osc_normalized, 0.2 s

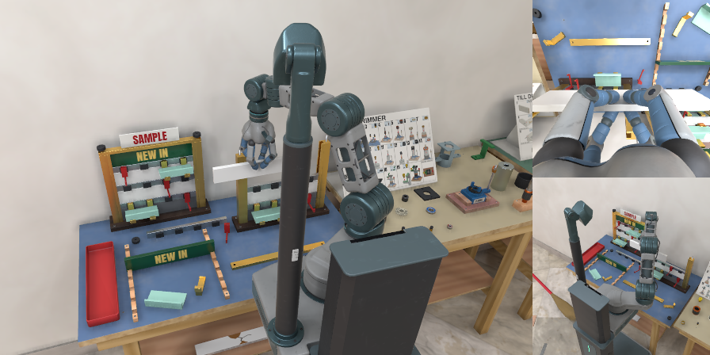R 499 79 333, 0 1 -100, 67 74 1, 18, tips 0 -17 157, 18 0 157, 0 19 157, -20 0 157. Base. Camera -700 415 1096, 80 -24 -55, -28 -96 2

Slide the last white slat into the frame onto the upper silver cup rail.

[0.068, -0.268, 0.112, 0.000, 0.000, 0.000, 0.96, 0.000, 0.000, 0.000, 0.000, 0.000, 0.000, 0.000, 0.000, 0.000, 0.000, 0.000, 0.000, 0.000, 0.000, 0.000]
